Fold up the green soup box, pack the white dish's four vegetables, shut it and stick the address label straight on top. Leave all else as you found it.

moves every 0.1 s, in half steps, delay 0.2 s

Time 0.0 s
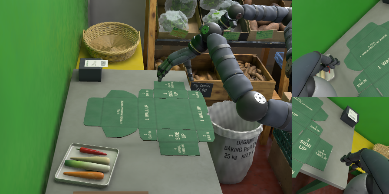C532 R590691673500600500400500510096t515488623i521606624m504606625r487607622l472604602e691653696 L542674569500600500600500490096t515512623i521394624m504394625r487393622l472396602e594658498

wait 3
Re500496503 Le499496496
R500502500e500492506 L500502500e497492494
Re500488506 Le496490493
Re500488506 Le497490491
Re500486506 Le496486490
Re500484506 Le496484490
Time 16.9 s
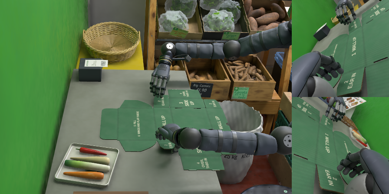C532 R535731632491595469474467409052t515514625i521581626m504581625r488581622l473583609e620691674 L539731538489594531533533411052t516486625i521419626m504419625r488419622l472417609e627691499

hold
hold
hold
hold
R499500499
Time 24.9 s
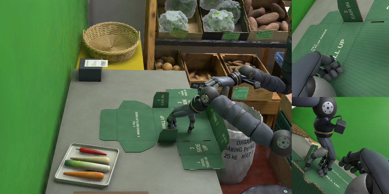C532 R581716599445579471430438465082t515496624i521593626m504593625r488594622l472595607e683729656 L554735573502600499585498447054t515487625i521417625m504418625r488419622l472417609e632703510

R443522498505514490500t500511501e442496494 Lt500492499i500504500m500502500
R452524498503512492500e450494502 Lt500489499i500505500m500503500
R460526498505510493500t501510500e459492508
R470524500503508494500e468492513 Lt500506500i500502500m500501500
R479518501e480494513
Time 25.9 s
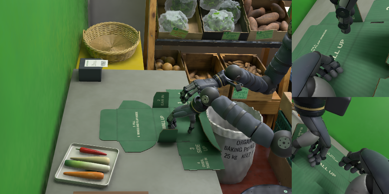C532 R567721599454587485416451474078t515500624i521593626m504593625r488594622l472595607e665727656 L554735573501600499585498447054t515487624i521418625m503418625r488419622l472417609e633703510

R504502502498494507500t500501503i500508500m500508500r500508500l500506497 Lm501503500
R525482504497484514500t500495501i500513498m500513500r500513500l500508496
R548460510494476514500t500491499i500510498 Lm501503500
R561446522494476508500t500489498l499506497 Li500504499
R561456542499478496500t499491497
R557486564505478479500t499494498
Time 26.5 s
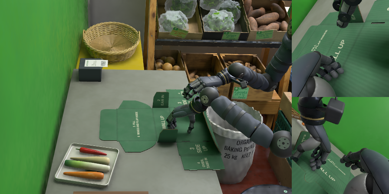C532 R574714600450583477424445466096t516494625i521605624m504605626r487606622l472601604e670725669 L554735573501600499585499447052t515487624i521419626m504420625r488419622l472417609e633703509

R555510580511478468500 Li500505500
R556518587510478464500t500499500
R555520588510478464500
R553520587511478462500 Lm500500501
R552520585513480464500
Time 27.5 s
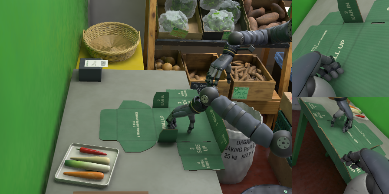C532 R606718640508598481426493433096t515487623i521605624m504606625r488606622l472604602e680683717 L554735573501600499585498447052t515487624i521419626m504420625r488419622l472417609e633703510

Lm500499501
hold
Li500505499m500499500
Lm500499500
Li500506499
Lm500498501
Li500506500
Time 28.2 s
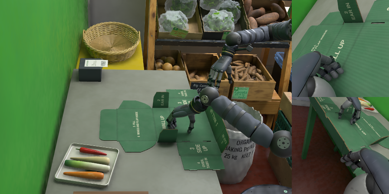C532 R608722643512598483428497431096t515487623i521605624m504606625r488606622l472604602e680682717 L554735573501600499585498447052t515487624i521419625m504420625r488419622l472417609e633703510

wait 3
Lm500497501
hold
Li500507500
R487510495506504500500t500514502i500487502m500492500r500492500l501494503
R471526489513514502500t500517502i500483502m500488500r500488500l501491505
R458526484517518506500t500515501i500486501m500488500r500489500
R458514484515516510500t500510500i500490500m500488500r500489500l500492503
R458502487509514513500t500510500i500491500m500488500r500489500l500489503 Lm500497501
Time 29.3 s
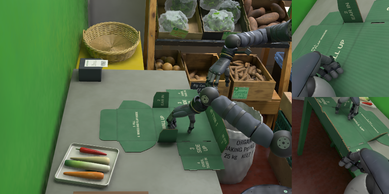C532 R602726641508599491421501438072t515504625i521589626m504594625r488594622l473594607e676687714 L554735573501600499585498447052t515487624i521419625m504420625r488419622l472417609e633703510

R455494487505512517500t500512500i500490500m500488500r500489500l500487501 Li501508500
R455492481502514517500t500511500i500490500m500488500r500489500l499491500
R456490470499518514500t500509500i500488500m500488500r500488500 Lm500496501
R459490456500520511500t500509500i500488500m500488500r500488500l500492499
R465490445501518507500t500509500i500493500m500495500r500489500l500490500
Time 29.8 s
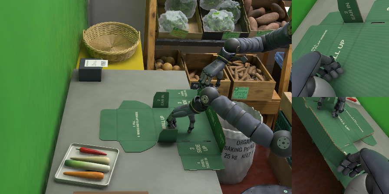C532 R591724637495600494414493449041t515518625i521575626m504574625r488578622l472579610e669698707 L554735573501600499585498447052t515487624i521419625m504420625r488419622l472417609e633703510

R475492438501518501500t500504499i500496499m500496500r500494500l500496500
R488494437500516497500t500500499i500498499m500499500r500497500l500496500
R498498442502514496500t500504499i500498500m500497500 Li500508500
R505500449503510494500t500509498i500497499m500497499
R506502462502508496500t501514497i500495499m500496499
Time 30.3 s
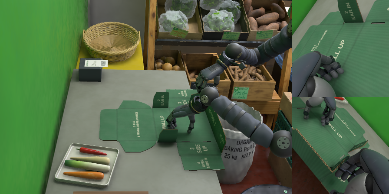C532 R586722620493600497407492465023t515526624i520563625m504566625r488567622l472569609e657710690 L554735573501600499585498447052t515487624i521420625m504420625r488419622l472417609e633703510

R502504476t500499501i501504501m500501500 Li500507500m500497501
R499506484t500495502i501507502
R498506489499500501500t501494502i501507502 Li500505500
R498506489500500503500t502497501i501505501 Li500504500
R499506490
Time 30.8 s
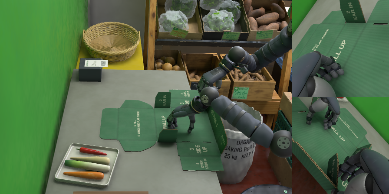C532 R587722616493600497406492468025t513526625i521566626m504566625r488567622l472569609e654713684 L554735573501600499585498447051t515487624i521423626m504420625r488419622l472417609e633703510

R499506490501500501500t503501500i500502500 Li501503500
R499506490500500503500t502503499
R499504490i500500499 Li501502499
R497504491499500501500t501504499 Li500502500
R496504493i500499499 Li500501500
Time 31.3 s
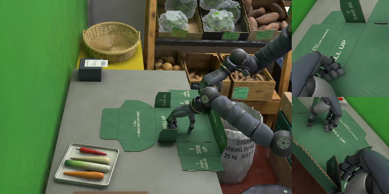C532 R587723613491600497406490468028t516525625i521569626m504566625r488567622l472569609e654714682 L554735573502600499585498447051t515487624i521422625m504419625r488419622l472417609e633703510

R497504491i500501500r500497500l500498500
R497504491501502501500t500507499i500498500m500499500r500495500l500496500 Li500501500
R499504493t500511498i500496500m500498500l500496500 Li501500500
R500504494500500500500t500511497i500494499m500498499 Lm499498502
R500504494t501509498m500498499r500498500l500498500 Li500500501
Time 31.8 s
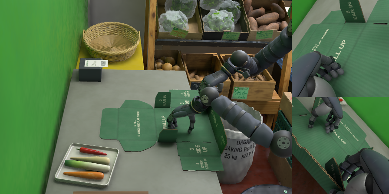C532 R587723611489599498406489469022t515529624i521567625m504565625r488563622l472565609e654715681 L554735573502600499584498446052t515487624i521421625m504419625r488419622l472417609e633703510

R500502494t501502500i500498500m500499500l500498500 Li500499501
Rt501499500
Rt501499500r500499500
Rr500498500l500499500 Li501498500
R497502500500500497500t500501500
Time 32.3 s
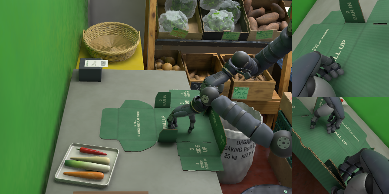C532 R588724611489599497406489469019t515530624i521565625m504563625r488561622l472563609e654715680 L554735573501600499584498446052t515487624i521422626m504419625r488419622l472417609e633703510

Li501497500m500499501
Rt500500501
Ri500501500
R491484508i500501500 Li500497500
R485460522500498503500t500500499
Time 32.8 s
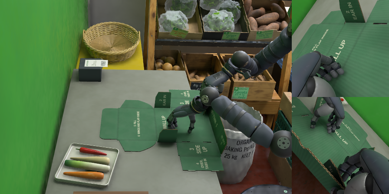C532 R588724611490599497406490469020t515529625i521565625m504563625r488559622l472562609e654715680 L554735573501600499584498446052t515487624i521421625m504419625r488419622l472417609e633703509

R480440543500494503500t500499499i500501500m500502500r500502500l500502500 Li500496500
R479432560499488501500t499498499i500502500m500504500r500504500l500504500 Li500496501m500500502
R485454569493470507500t499497500i500504500m500505500r500505500l500505500
R496492572485448514500t499489500i500511500m500512500r500515500l501513500
R504518570480440516500t500481500i500519500m500516501r500522500l499523500e604444600 Lm500500501
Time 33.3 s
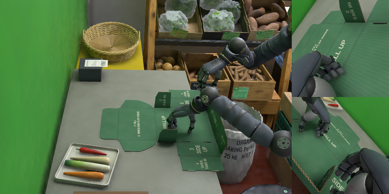C532 R584710624486599492413484453028t515525624i521569625m504568625r488564622l472567609e653707692 L554735573501600499584498446052t515487624i521421626m504419625r488419622l472417609e633703510

R506526560478442518500t500477500i500522500m500522501r500527500l498524499e591448574
R504530551480446516500m500517500l501515498e565456549 Li500496500
R500530550480448516500r500510499l501507497e539478524 Li500495500m501501501
R500532550480448516500e520520489
R500548550470458520500e523568449 Li500495500
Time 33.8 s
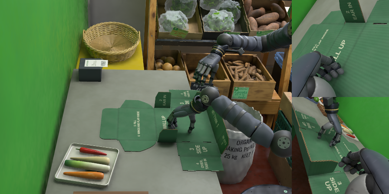C532 R586715638482593468447463424076t515502624i521593625m504592625r488593622l472592608e673695710 L555735573501600499584498446052t515487624i521420625m504419625r488419622l472417609e633703509

R500568547458470525500l501499501e527586426 Lm500502501
R499582537451490526500l501499501
R495584524450510525500
R480564511461522517500l500501500
R462534500478530509500
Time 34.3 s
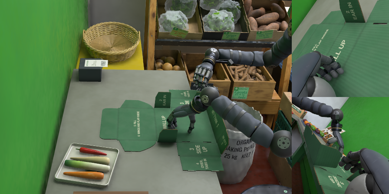C532 R586732648470568433473427438078t515501624i521593625m504593625r488594621l473593608e681714691 L554735573501600499584498446052t515487624i521420625m504419625r488419622l472417609e633703509

R452512498491532505500
R456504500494530503500
R470488500497520503500
R486472502 Lm501502501
R494456500503498497500e499484528
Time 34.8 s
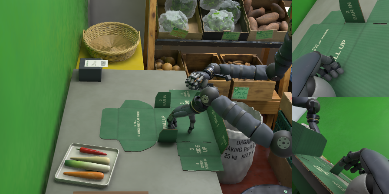C532 R575733649448557436465418455078t515500624i521593625m504593625r488594621l473593608e682721680 L554735573501600499584498446053t515487624i521420625m504419625r488419622l472417609e633703509

R496448496507492493500
R496436484513484491500 Lm500503501
R494426473519478488500
R489422456522474485500
R484422441526474484500
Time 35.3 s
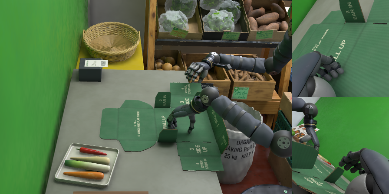C532 R575717645462568437465427441078t515500624i521593625m504593625r488594621l473593608e678714692 L554735573501600499584498446052t515487624i521420625m504419625r488419622l472417609e633703509

R482428424530472486500
R479436410532468487500t500501501
R480450402533468489500
R480464396534468490500
R484478397529472493500t500503500
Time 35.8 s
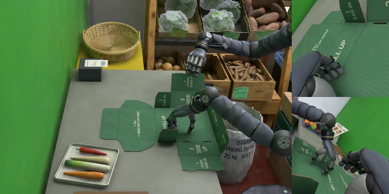C532 R572701623488588454478452415080t515498625i521593625m504593625r488594621l473593608e650699698 L554735573501600499584498446052t515487624i521420625m504419625r488419622l472417609e633703509

R488490405523478495500t499504500 Li500495501
R495504415513486499500
R499516425
R499528441500500500500 Lm500503500
R500536453
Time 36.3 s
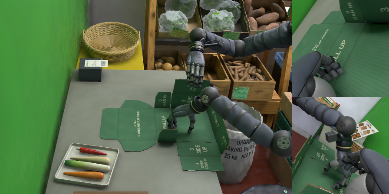C532 R571701600496594466490466406078t515501624i521593625m504593625r488594621l473593608e630695683 L554735573501600499584498446053t515487624i521420626m504419626r488419622l472417609e633703509

R498530472 Lm501504500
R498516489t501501500 Li501495500
hold
Rt501499500 Lm500502500
Rt502499500
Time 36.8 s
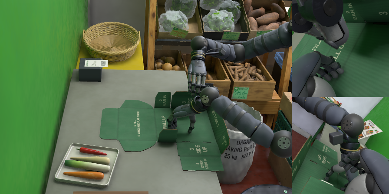C532 R571705595496594467489466406076t514502624i521593625m504593625r488594621l473593608e629697680 L554735573501600499584498446052t515487624i521419626m504421625r488419622l472417609e633703509

R497498503t501505500i500495500m500495500r500494500l500495502 Lt500505500i500490499m500496500r500495500l500495500
R501472507500506500500t501511500i500488500m500488500r500487500l500490501 Lt500513501i500480499m500487501r500487500l500488498
R502446514506514497500i500488500m500488500l500495501 Lt500521500i500469496m500480501r500481500l500483495
R498440521520528495500t501505500i500499500m499500500r500496500l500498500 Lt500519499i500464493m500469499r500481500l500484493
R485456519534538490500t501504500i500502500m500504500 L499516499t500513498i500479494m500470499
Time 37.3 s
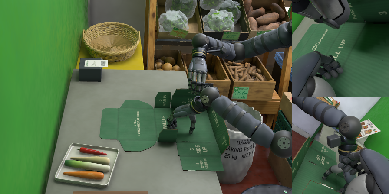C532 R572699597495595469485468406059t514509624i521583625m504583625r488583621l473585609e628695682 L555735573502600499584498446075t515499625i521405625m504415625r488407622l472406607e633703509

R472494493543540485500t501507500i500498500m500501500r500501500l500499500 L499486496i500500501m499466498r500493500
R467530468542536483500t500508500i500495500m500496500r500498500l500497500 L497452491i500509504m499473496
R476562465530524488500t500507500i500495500m500495500 L496414487i500509504m500496499
R491578476514512495500t500497500i500499500 L508398482i500505502m500510502
R500586489504506499500m500498500 L529406473501502499500m500513503
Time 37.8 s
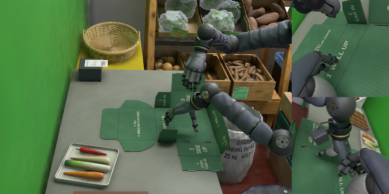C532 R566703595502600504453505412047t515518624i521580625m504582625r488581621l473583609e617685675 L555723570504600498584495447096t515512623i521393624m504382623r487393622l473398603e630700508

R502588496t500495500 L550430462504504499500m500509502
R500590494 L568470450507506496500
R502588490 L583500442509506495500
R500580492 L590514438512506495500e574522421
R502570496 L593516441512506495500
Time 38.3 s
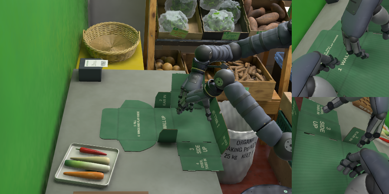C532 R566726593503600505452505413052t515513624i521580625m504581625r488581621l473583609e623695673 L571712559506600503582497443096t515512623i521394624m504393625r487393622l473398603e636699495

R501550499 L593516441510508496500
R500530500 L591514443510508496500
R500522500 L591516443510506493500
R501526501 L591516443510506493500
R501528504 L589518443512506495500
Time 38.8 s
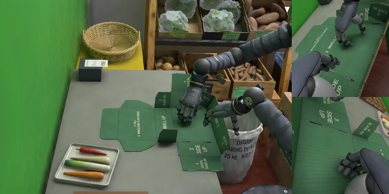C532 R566735592501600503452504413050t515513624i521579625m504579625r488581621l473583609e626699672 L594715545509599512579500438096t515512623i521394624m504393625r487393622l473398603e661701474

Ri500503501m500502501 L581520446509506495500
Ri500504501m500503501 L561528457507506496500
L536534472e566480480
Ri500505501m501504501 L515524486
L500510497500500497500
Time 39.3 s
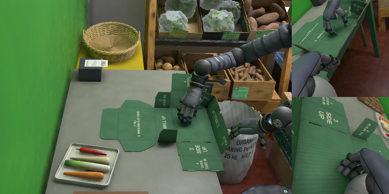C532 R566735592500600502452502412050t515513624i521578625m504578625r488581621l473583609e626699672 L614721532512597518576503435096t515512623i521394624m504393625r487393622l473398603e687692461

Ri500506501m501505501
hold
Ri500507501
hold
Rm500504502 L494502500
Ri500507502 L493504498
Ri500508502m499505502 L493504498
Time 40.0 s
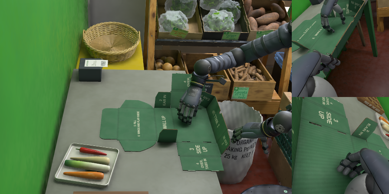C532 R566735592500600502452501412051t515513624i521579625m505580625r488581621l473583609e626699672 L614722532513597518576502435096t515512623i521394624m504393625r487393622l473398603e688693461

Ri500508501
hold
Ri500509500
hold
Ri500510500
hold
Ri501510500
hold
Ri501510500m499503501
Ri501511500
hold
L487512501498498504500t500488501i500512501m500508500r500508500l500507503
L473534503497490514500t500484501i500516501m500512500r500512500l500510505
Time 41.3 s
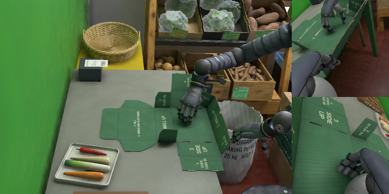C532 R566735592500600502452501412052t515513624i521579625m504581625r488581621l473583609e626699672 L614722532513597518576502435096t515512623i521394624m504393625r487393622l473398603e687693461

L463542507492484518500t500485501i500514501m500512500l500511505
Ri501512501 L459522508490484512500t500488500i500512500m500512500r500510499l500512502
L456500508490486510500t500487500i500512500m500512500r500510499l500512501
L452490507492488512500t500488500i500511500m500512500r500511500l500511500
Rm499502501 L453488511497488514500t500489500i500512500m500512500r500512500l499510500
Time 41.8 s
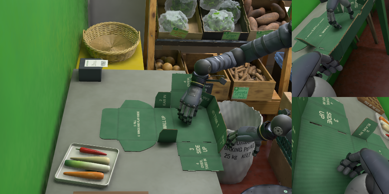C532 R566735592500600502452501412052t515513624i521579625m504581625r488581621l473583609e626699673 L605727534499599512582508444062t515491624i521417626m504412625r488411621l473417610e686700466

Ri501512500 L451486521498484513500t500491500i500512500m500512500r500512500l500511500
Rm500501501 L453486535498480507500t500491500i500507500m500512500r500512500l500504500
L458486549497478503500t500492500i500506500m500505500r500511500l500504500
Ri501513500 L468490560496478498500t500497500m500505500r500505500
Rm500500501 L481494564493480495500i500501500m500499500r500504500
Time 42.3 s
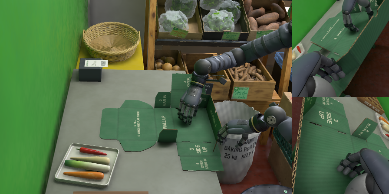C532 R566735592500600502452501412052t515513624i521579626m504582625r488581621l473583609e626699673 L595723540489599509589514456031t515477625i521431626m504431625r488427622l473428609e675709477

L491498560493480495500t501496499i500502499m500502500
L498502557493482495500t501491498i500503499m500503499
Ri500514500 L501506545494486497500t501489497i500504499m500504499
L500506530497492500500t500493498i501502500
L498506515t500504502i501494502m500499501
